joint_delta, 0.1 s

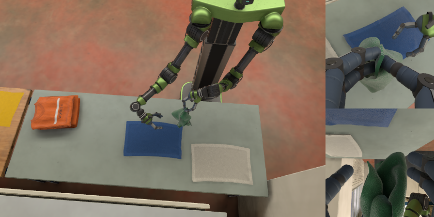R joints 42 37 50 67 -91 147, 579 -427 972, -7 81 -58, -99 -14 -8, 74, tips 0 -46 145, 12 45 147, -12 45 146. L joints -39 34 100 42 -88 96, 553 -259 1193, 50 -44 -74, -58 -81 9, 0, tips 0 7 142, 12 -7 143, -12 -9 145. Torso joints 693. Base. Camera 1185 -385 2599, -40 -2 -91, -8 100 2

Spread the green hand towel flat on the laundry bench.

R491500497498495508493t500505500i500496500m500496500 L514508488555463457500t500483491i500512494m500515493 B500500500
